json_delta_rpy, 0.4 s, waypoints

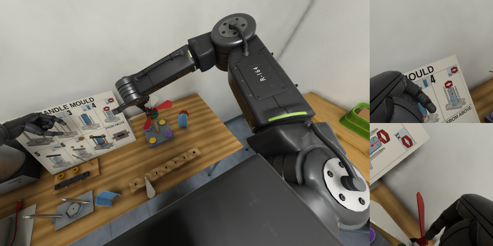R 544 -48 245, 2 -18 -98, 100 0 2, 7, tips 12 25 105, 13 53 105, 6 37 62, -8 34 56, -18 32 50. L 536 243 293, -6 -57 -82, -98 21 -7, 16, tips 13 -19 105, 13 -60 106, 5 -36 62, -9 -33 56, -18 -33 50. Base. Head -27 54. Camera 120 -33 654, 52 -27 -81, -46 -89 0

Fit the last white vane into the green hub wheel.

{"right": {"position": {"x": -40.2, "y": 52.1, "z": 3.1}, "rotation": {"roll": -2.2, "pitch": -1.4, "yaw": 18.6}, "grip": 0.10, "thumb": {"thumb_x": 0.1, "thumb_y": -0.5, "thumb_z": 0.0}, "index": {"index_x": -0.1, "index_y": 0.6, "index_z": 0.0}, "ring": {"ring_x": 0.0, "ring_y": 0.1, "ring_z": 0.0}, "little": {"little_x": 0.1, "little_y": 0.0, "little_z": 0.1}}, "left": {"position": {"x": -0.3, "y": 0.3, "z": 0.1}, "rotation": {"roll": 0.1, "pitch": 0.0, "yaw": 0.0}, "thumb": {"thumb_x": 0.7, "thumb_y": 0.5, "thumb_z": 0.0}, "index": {"index_x": -0.4, "index_y": 1.1, "index_z": 0.0}, "middle": {"middle_x": -0.4, "middle_y": 0.1, "middle_z": -0.3}, "ring": {"ring_x": 0.0, "ring_y": 0.0, "ring_z": -0.1}, "little": {"little_x": 0.2, "little_y": 0.1, "little_z": 0.0}}, "base": {"forward": 0.0, "left": 0.2, "turn_left": 0.0}}
